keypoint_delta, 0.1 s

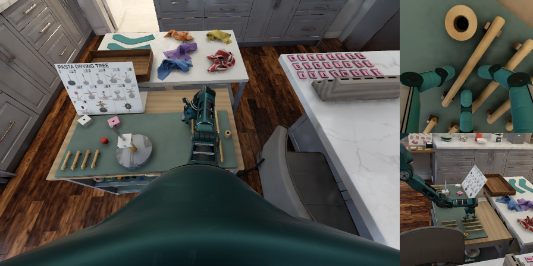R -37 729 491, 0 100 -1, 100 0 5, 41, tips 0 -29 153, 25 14 153, -25 14 152. Base. Head -2 60. Camera 764, 0 86 50, 100 0 0

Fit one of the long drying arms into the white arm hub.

R500501500496501500504501501t500500500i500500500m499500500 B500500500
